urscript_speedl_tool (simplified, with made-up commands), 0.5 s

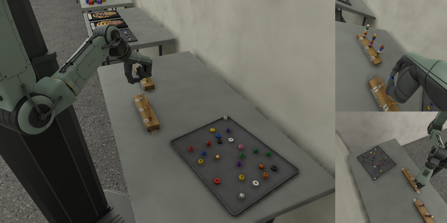R -134 476 831, 0 100 0, 68 0 73, 0, tips 22 42 128, 24 69 130, 8 53 78, -14 50 70. Base. Camera 594, -2 61 79, 100 3 0

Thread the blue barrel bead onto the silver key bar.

speedl(in_tool([-0.001, 0.000, 0.005, 0.00, 0.00, 0.00]), a=5)
rq_move(255)
set_thumb([0.000, 0.000, 0.000])
set_index([0.000, 0.000, 0.000])
set_middle([0.000, 0.000, 0.000])
set_ring([0.000, 0.000, 0.000])
set_base([0.000, 0.000, 0.000])
